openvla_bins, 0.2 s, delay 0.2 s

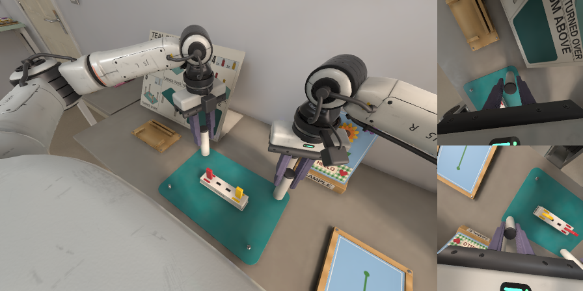R 164 87 440, 0 68 73, -97 -17 16, 27. L -45 -24 548, 0 68 73, 77 -47 44, 36. Base. Camera 459, 0 -68 -73

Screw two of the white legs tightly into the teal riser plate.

128 128 128 128 128 128 44 128 128 127 128 128 128 45 128 128 128
